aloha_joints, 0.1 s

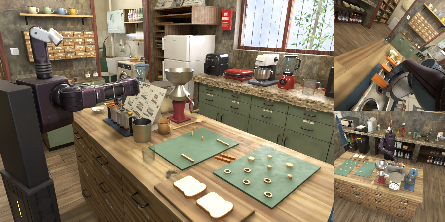R joints 90 11 -96 67 108 -50 -25, 559 108 1062, -2 2 -100, 26 96 1, 10, tips 11 26 104, 19 49 106, 5 49 105, -9 36 47, -18 35 42. Torso joints 756. Base. Camera -460 -1027 1537, 77 55 -33, 58 -81 -1
[1.566, 0.188, -1.671, 1.171, 1.886, -0.865, -0.432, 0.12, 0.011, 0.026, 0.104, 0.019, 0.049, 0.106, 0.005, 0.049, 0.105, -0.009, 0.036, 0.047, -0.018, 0.035, 0.042, 0.756, 0.000, 0.000, 0.000]

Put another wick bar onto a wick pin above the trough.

[1.559, 0.184, -1.672, 1.167, 1.882, -0.861, -0.434, 0.00, 0.012, 0.038, 0.101, 0.019, 0.043, 0.104, 0.005, 0.043, 0.103, -0.009, 0.037, 0.047, -0.018, 0.035, 0.042, 0.756, 0.000, 0.000, 0.000]
